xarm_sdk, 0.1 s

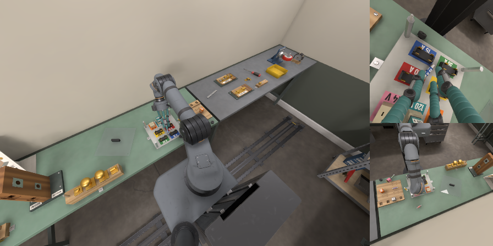R 523 -55 61, -53 16 -83, -80 25 55, 29. Base. Camera -1 129 879, 47 -32 -82, -56 -83 0
arm.set_servo_cartesian([522.5, -54.9, 60.7, 146.6, -0.2, -107.5])
arm.set_gripper_position(190)
base.move(0.0, 0.0, 0.0)

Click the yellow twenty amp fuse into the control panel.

arm.set_servo_cartesian([522.8, -54.6, 61.0, 147.0, -0.3, -107.4])
base.move(0.0, 0.2, 0.0)
